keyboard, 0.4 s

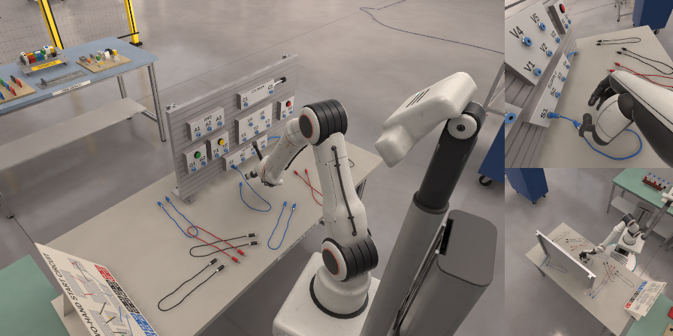R 14 1004 1205, -58 69 42, 74 24 63, 10, tips 24 44 154, 25 89 157, 9 62 105, -14 57 94, -30 55 85. Base. Camera 1093, 0 63 78, 100 -1 0

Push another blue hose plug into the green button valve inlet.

> a5 f8 s23 i2 e9 l10 x1
